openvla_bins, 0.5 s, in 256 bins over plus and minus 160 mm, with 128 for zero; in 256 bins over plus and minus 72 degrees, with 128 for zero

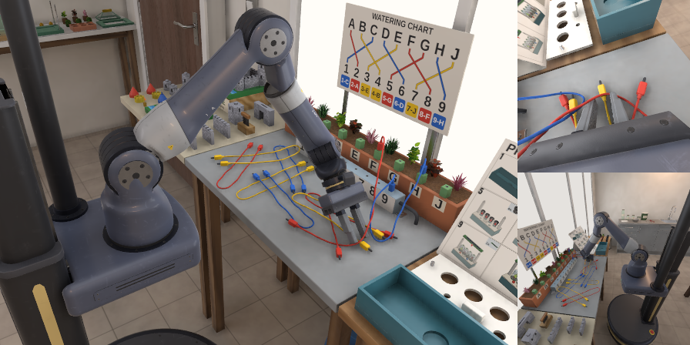R 240 153 1074, 36 93 -9, -83 28 -48, 26. Base. Camera 1532, 1 -85 -53

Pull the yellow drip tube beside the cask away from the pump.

134 137 121 138 125 133 60 128 128 128
